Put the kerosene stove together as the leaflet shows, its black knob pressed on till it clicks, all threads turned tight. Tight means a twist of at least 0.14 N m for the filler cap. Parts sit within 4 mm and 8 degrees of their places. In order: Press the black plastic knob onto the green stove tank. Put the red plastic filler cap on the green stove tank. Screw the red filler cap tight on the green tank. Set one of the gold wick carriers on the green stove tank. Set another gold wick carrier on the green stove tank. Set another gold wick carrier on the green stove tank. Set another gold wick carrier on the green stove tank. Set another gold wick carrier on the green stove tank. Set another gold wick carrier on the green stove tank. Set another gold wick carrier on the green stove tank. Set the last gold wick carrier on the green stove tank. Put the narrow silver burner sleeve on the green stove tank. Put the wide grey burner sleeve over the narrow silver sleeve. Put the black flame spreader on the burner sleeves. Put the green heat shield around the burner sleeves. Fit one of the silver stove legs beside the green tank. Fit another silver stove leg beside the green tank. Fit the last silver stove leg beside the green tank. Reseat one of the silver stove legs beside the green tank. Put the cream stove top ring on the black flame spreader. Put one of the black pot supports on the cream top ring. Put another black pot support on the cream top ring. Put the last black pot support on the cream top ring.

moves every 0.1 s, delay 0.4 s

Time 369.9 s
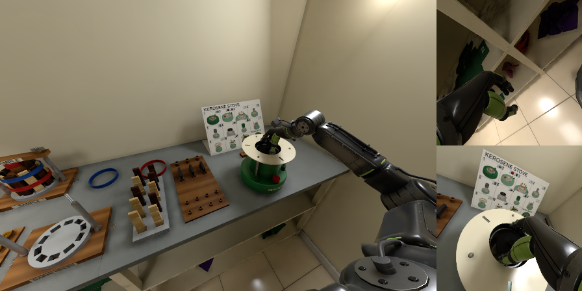C535 R554601386478597502488495599085t515507627i520606624m504607625r487605622l472604602e610577301 L404734248486597482530487406030t515476624i523431625m506431625r490460566l479461559e440633184 E478535

Rt508454481i502506497
Rt505476493i501496501m500499500r496511495l500496502
R499498501t503493497i501484502m500488501r499493499l500491505
R498498503t503497497i500483501m500487500r500490500
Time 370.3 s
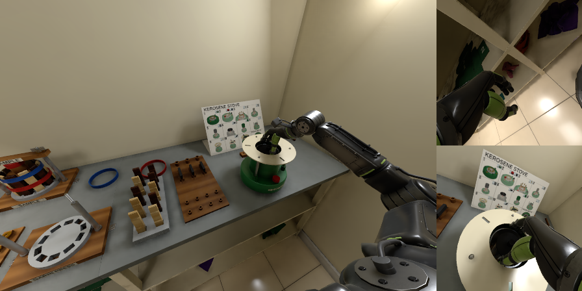C535 R554601386477597502488496599085t513506627i521605624m504607625r487605622l472604602e610577301 L404734248486597482530487406030t515476624i523431625m506431625r490460566l479461559e440633184 E478535

R498499504t501501498i500487500m500488500r500488500l500494503
R499500503t500506499i500496500m500489500r501489500l500492503
R499499502t500504500i500497500m500495500r500495500l500494502
Rt500504500i500498500m500495500r500497500l500497501
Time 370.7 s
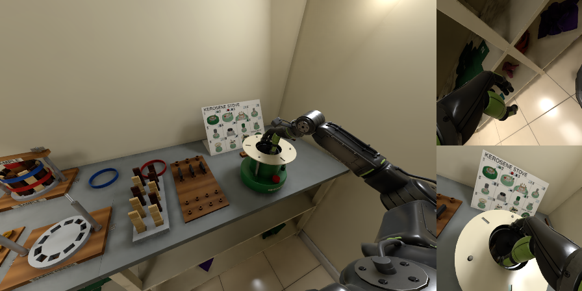C535 R554601386477597502488495599084t514502627i521599625m504602625r487600622l472600605e610577301 L404734248486597482530487406030t515476624i523431625m506431625r490460566l479461559e440633184 E478535

Rt501519499i500489500m500495500r500498500l500498500
R499498499t502537493i499480498m500490499
R499497499t500497500i500502500m499500500
R499496499m500503500
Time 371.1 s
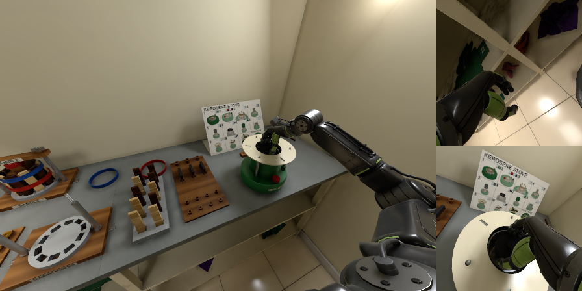C535 R554601388477597502488495599065t515506624i521586625m504588625r487588621l472590609e608578302 L404734248486597482530487406030t515476624i523431625m506431625r490460566l479461559e440633184 E478535

R499488499
R499479499
R499477499
R499480500
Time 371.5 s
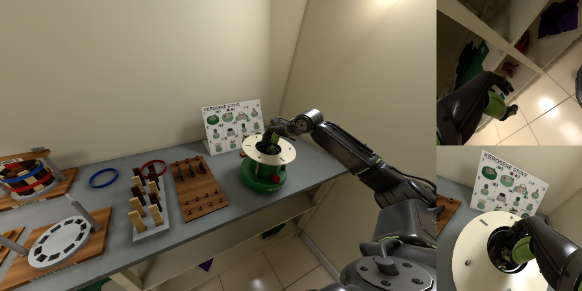C535 R554600388478597502488495599042t516523624i521577625m504582625r487586621l472588609e608578303 L404734248486597482530487406030t515476624i523431625m506431625r490460566l479461559e441633184 E478535

R500487500
R499493499
R499497499
hold
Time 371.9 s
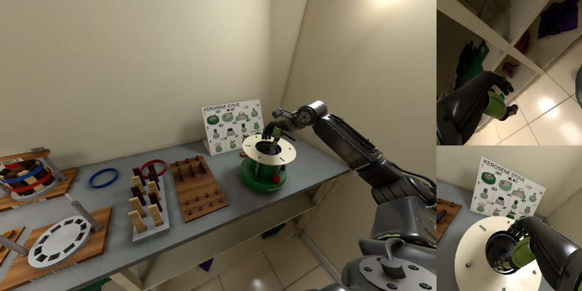C535 R554593388478597502488495599061t515508625i521585625m504585625r487586621l472588609e607577304 L404734248486597482530487406030t515476624i523431625m506431625r490460566l479461559e441633184 E478535

hold
hold
hold
hold
hold
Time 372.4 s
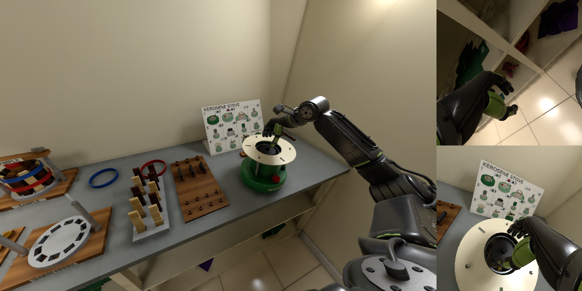C535 R554590388478597502488495599062t515508625i521585625m504585625r487586621l472588609e606576306 L404734248486597482530487406030t515476624i523431625m506431625r490460566l479461559e441633184 E478535

R498499499
hold
R499499500
hold
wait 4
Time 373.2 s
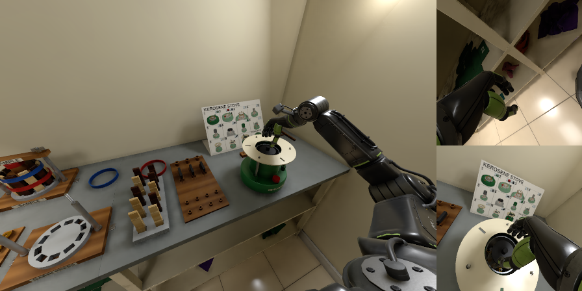C535 R553590388478597502487495599062t515508625i521585625m504585625r487586621l472588609e606577306 L404734248486597482530487406030t515476624i523431625m506431625r490460566l479461559e441633184 E478535

Ri500501500m500499500
Rt500495501i498507501m500489498r500493499l500498501
Rt500488500i496514500m501467480r501473490l502483501
Rt500483499i495517499m501462461r502457466l506458487
Rt500485498i496513498m501475456r502465451l507454463
Rm501491475r501484459l503473453
Rm501497491r501498480l501494466
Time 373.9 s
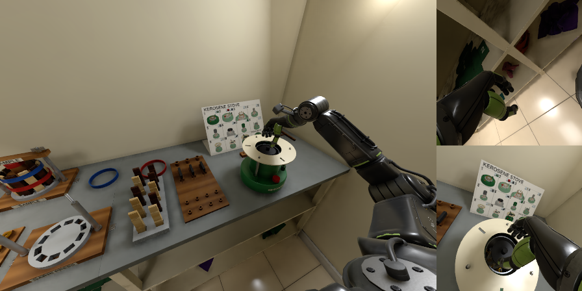C535 R553590388478597502487495599063t515507625i521587626m504582625r488584621l472588609e606577306 L404734248486597482530487406030t515476624i523431625m506431625r490460566l479461559e441633184 E478535

Rm500499495
Rr500500498
R490499500500499500500t500509501i500495501m500501497l500500498
R474498502500497498500l500500499
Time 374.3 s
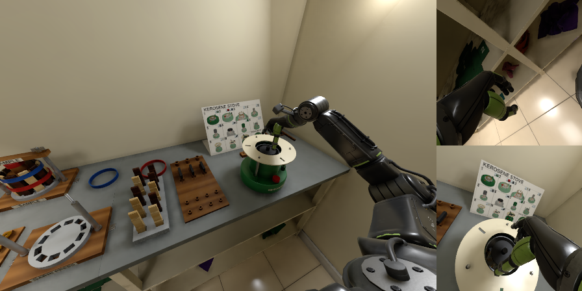C535 R553590388478597502488495599071t515488623i515605624m506544579r490540570l479538568e606577306 L404734248486597482530487406030t515476624i523431625m506431625r490460566l479461559e440633184 E478535

R456498505500495496500i500495501
R442498508500494495500t500502500i500500499
R435498509500494495500
R433498509501494495500
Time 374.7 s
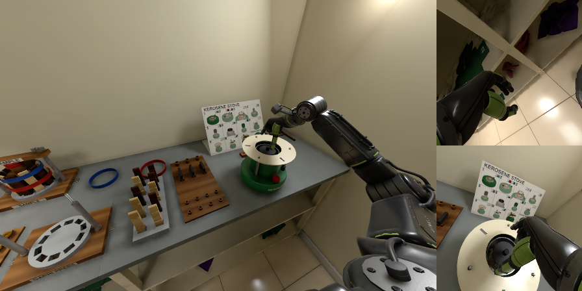C535 R551590389478597502486495599063t515493624i515599626m506544574r490540567l478539560e605577307 L404734248486597482530487406030t515476624i523431625m506431625r490460566l479461559e440633184 E478535

R434501508501494495500
R437507508501494495500
R443519507501494495500t500504501i500506499
R447532506501494496500t500515502i500494501m500500498r500500498l501500498
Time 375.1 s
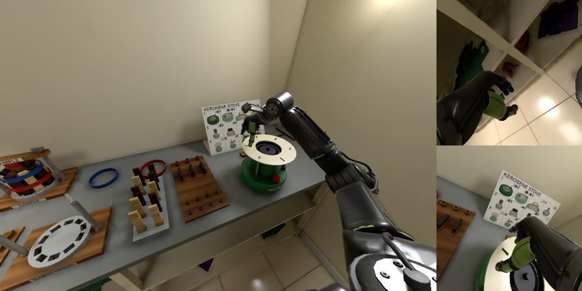C535 R526590392485599500477497597056t515497624i516593627m506544574r490540567l478539560e589581320 L405734248486597482530487406030t515476624i523431625m506431625r490460566l479461559e441633184 E478535

R454542505501495497500t500499500i500503498m500499500r500500499l501500500
R461548504501496497500t500495499m500500501e473514500
R469547503501497498500m500500501r500500501l500500501
R475541503501498498500
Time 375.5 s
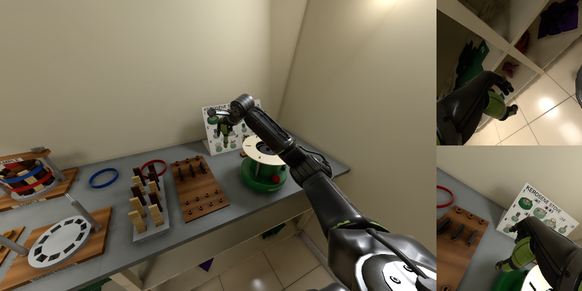C535 R500596396493600499468498595055t515499625i516595627m506544574r490540566l478539560e567581330 L405735248486597482530487406030t515476624i523431625m506431625r490460566l479461559e441633184 E478535

R481534502
R485527501500499499500t500501500i500506498
R490522501t500516501i500494501m500500498r500500498l500500499
R494519500501499500500t501531500i501478501m500500497r500500497l501500497
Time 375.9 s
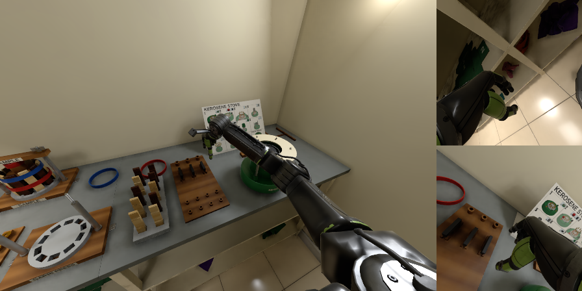C535 R483616398497600500462499593055t515498624i516592627m506544574r490540566l479539560e554587330 L405734248486597482530487406030t515476624i523431625m506431625r490460566l479461559e441633184 E478535

R498514500t502537497i502468499m500500497
R500506499t500485499i499515497m500500502r500500501l500500501
R501501499t499492501i498508498
Rt499488500i498514497l500500502
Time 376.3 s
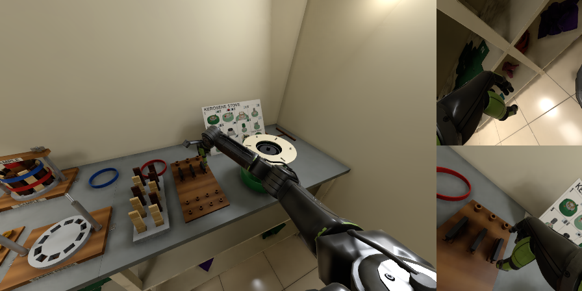C535 R477627399499600499461500592045t515506625i516588628m506544573r490540565l478539559e547591329 L405734248486597482530487406030t515476624i523431625m506431625r490460566l479461559e441633184 E478535

Rt500490499i500510497
Rt500484499i500518498
Rt500486499
hold
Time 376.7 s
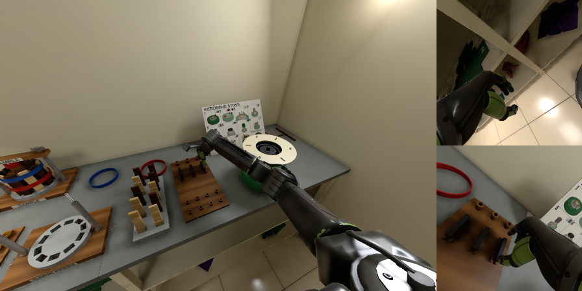C535 R477631399499600500461499592034t515513626i515580628m506544574r490540565l478539559e546593328 L405734248486597482530487406030t515476624i523431625m506431625r490460566l479461559e441633184 E478535

hold
R502499499
hold
hold
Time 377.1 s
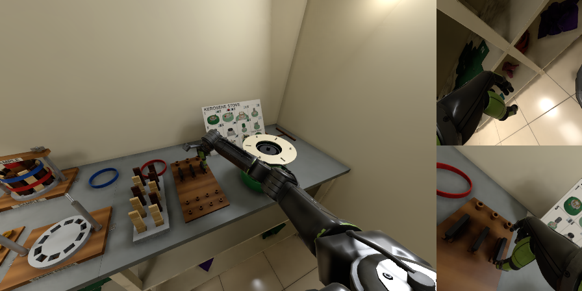C535 R477631399499600500461499592056t515499624i515596626m506544574r490540566l479539559e546593328 L405734248486597482530487406030t515476624i523431625m506431625r490460566l479461559e441633184 E478535

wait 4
R501503495499499499500t500506501i500495501
R501508492499498498500t501523500i501478501m500500498r500501498l500500498
R501512494499499499500t500509501i500493501m500500499r500501500l501500500
R501512497t501525498i502477498m500500498r500500498l500500499
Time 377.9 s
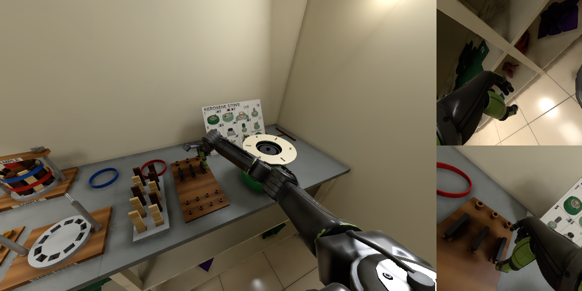C535 R477631399499600500461499592057t515498624i515596625m506544574r490540566l479539559e546593328 L405734248486597482530487406030t515476624i523431625m506431625r490460566l479461559e441633184 E478535

R501509498t499489499i499510498m500500501r500500502l500500501
Rt499487499i499510498l500500501
Rt499486498i499512498
Rt500495499i500504499
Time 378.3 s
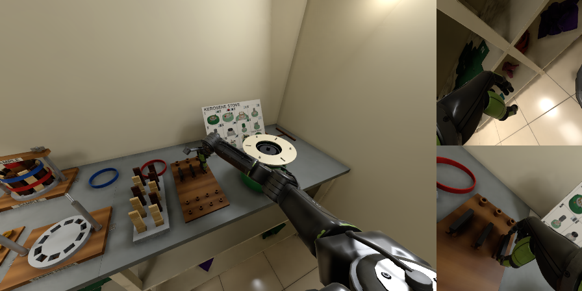C535 R477634397500600499459501591038t516511625i515585627m506544573r490541565l479539559e547594328 L405734248486597482530487406030t515476624i523431625m506431625r490460566l479461559e441633184 E478535

Rt500505500i500493500
Rt500507501
Rt500507501i500492501
Rt500505500i500493500
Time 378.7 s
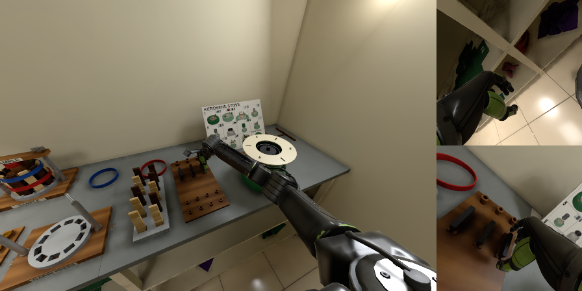C535 R478636397500600498459501591055t515499624i515595625m506544574r490540566l478539560e547595327 L405734248486597482530487406030t515476624i523431625m506431625r490460566l479461559e441633184 E478535

Ri500494500
Rt500503500i501500500
Rt501500500i500498500
Rt501509500i501490500m500500499r500500498l500500499
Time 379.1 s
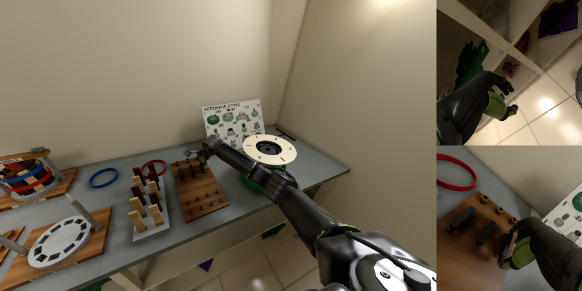C535 R477636397500600499459501591044t515506625i515586625m506544574r490540566l478539560e547595327 L405734248486597482530487406030t515476624i523431625m506431625r490460566l479461559e441633184 E478535

Rt501517499i501481498m500500497r500500497l501500497
Rt501522498i502478497r500500497
Rm500500497r500500497l501501497
Rt501524497i502478496m500500497r500500497
Rm500500497r500500497l501500498
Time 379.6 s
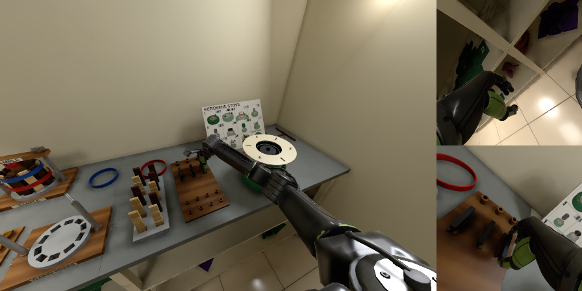C535 R478636397500600499459501591039t515509624i515581625m506544573r490540565l478539559e547595327 L405734248486597482530487406030t515476624i523431625m506431625r490460566l479461559e441633184 E478535

Rm500500497r500500497l500500498
hold
R500497499t502523497m500500497r500501497l500500498
R500488499
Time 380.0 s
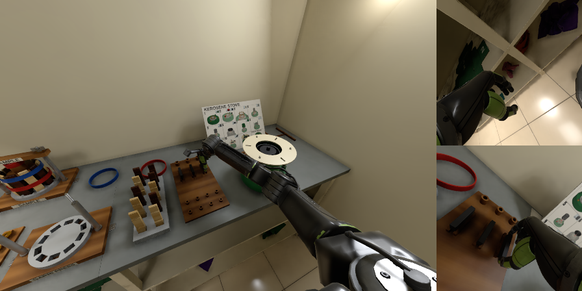C535 R478636397500600499459501591038t515509625i515580625m506544570r490540562l479540556e547595327 L405734248486597482530487406030t515476624i523431625m506431625r490460566l479461559e441633184 E478535

R501476499500499500500m500500497r500501498l500501498
R505466499500497500500
R511459499500495500500
R517450498500493500500t501523497m500501499r499501499l500501499e516479508
R522443497500490500500e521474508
